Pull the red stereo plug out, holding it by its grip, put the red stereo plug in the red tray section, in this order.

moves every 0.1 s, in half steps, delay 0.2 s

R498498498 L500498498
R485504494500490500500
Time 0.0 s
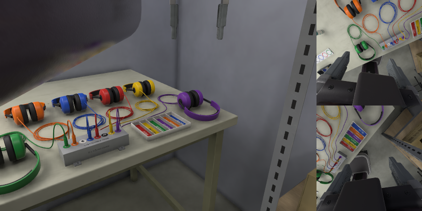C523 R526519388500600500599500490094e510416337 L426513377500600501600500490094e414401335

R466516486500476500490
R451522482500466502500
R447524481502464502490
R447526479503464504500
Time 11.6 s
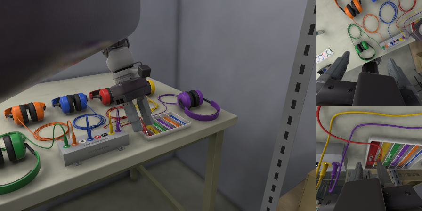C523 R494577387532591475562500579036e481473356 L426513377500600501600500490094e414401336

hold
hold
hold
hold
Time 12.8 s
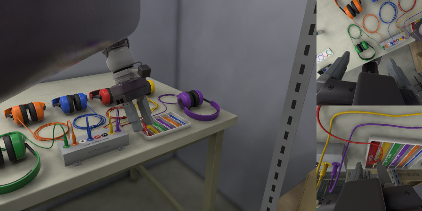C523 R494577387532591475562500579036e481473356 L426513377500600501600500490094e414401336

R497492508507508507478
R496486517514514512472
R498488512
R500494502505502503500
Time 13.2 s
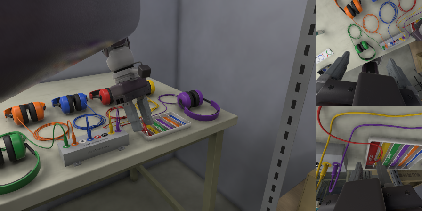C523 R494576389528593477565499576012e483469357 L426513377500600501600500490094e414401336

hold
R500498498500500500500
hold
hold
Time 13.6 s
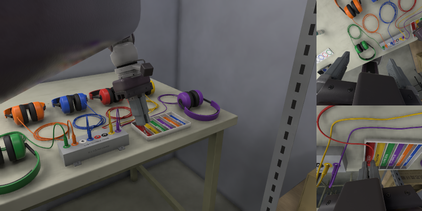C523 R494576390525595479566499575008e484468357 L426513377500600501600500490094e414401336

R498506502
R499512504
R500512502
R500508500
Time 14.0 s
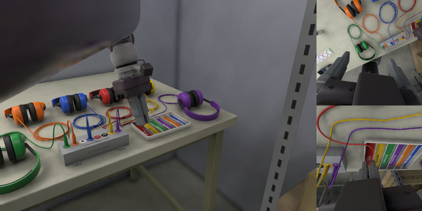C523 R493577390525594479567499575008e483471357 L426512377500600501600500490094e414401336

R500504500
hold
hold
R500498498500500500519
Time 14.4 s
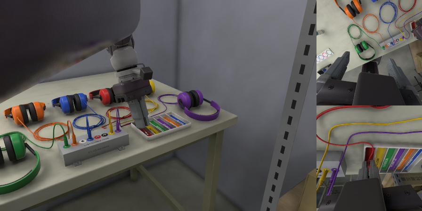C523 R493578391525594479566499575008e483473357 L426513377500600501600500490094e414401336

hold
hold
hold
hold
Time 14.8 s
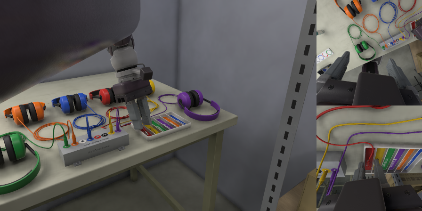C523 R493578391525594479566499575027e483473357 L426513377500600501600500490094e414401336

hold
hold
hold
hold
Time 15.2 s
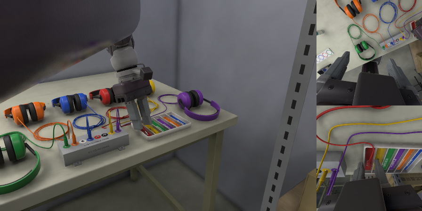C523 R493578391525594479566499575027e483473357 L426513377500600501600500490094e414401336

hold
hold
hold
hold
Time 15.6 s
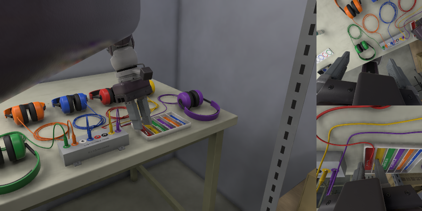C523 R493578391525594479566499575027e483473357 L426513377500600501600500490094e414401336

hold
hold
hold
hold
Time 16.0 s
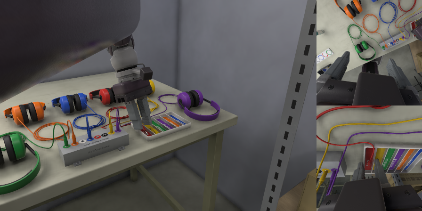C523 R493578391525594479566499575027e483473357 L426513377500600501600500490094e414401336

hold
hold
hold
hold
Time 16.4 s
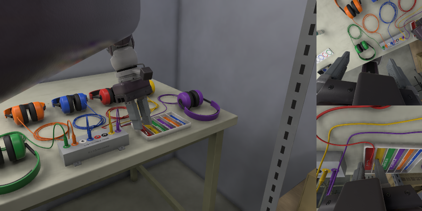C523 R493578391525594479566499575027e483473357 L426513377500600501600500490094e414401336

hold
hold
R498468500502500502500
R494436503505500505528
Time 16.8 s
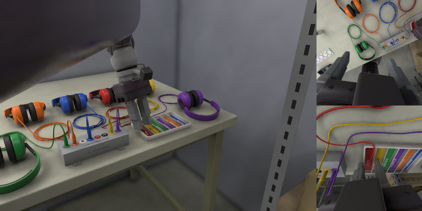C523 R493578391525594479566499575027e483473357 L426513377500600501600500490094e414401336

R489418508507500509500
R485416510510500513526
R484420512510502513500
R484430512508502511500
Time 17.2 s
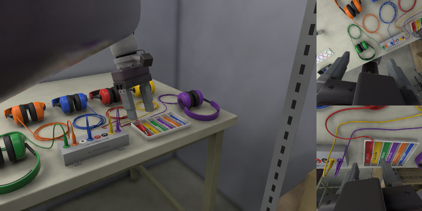C523 R491565392520596483566499575068e484454357 L426513377500600501600500490094e414401336

R491458507
R498484502500500502500
hold
hold
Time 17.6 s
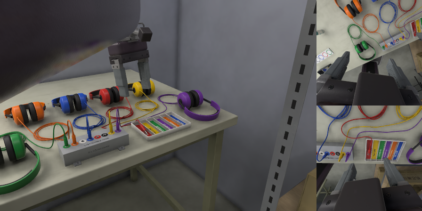C523 R489554395514598488567499574070e485445356 L426512377500600501600500490094e414401336

hold
hold
R499498496
hold
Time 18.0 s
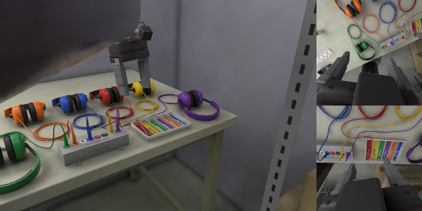C523 R489554395514598488567500574070e485445356 L426513377500600501600500490094e414401336

hold
hold
hold
hold
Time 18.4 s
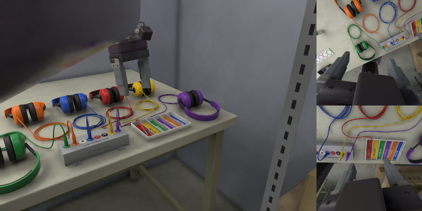C523 R489554395514598488567500574070e485445356 L426513377500600501600500490094e414401336

hold
hold
hold
hold
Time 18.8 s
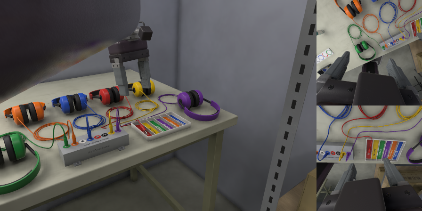C523 R489554395514598488567500574070e485445356 L426513377500600501600500490094e414401336

done
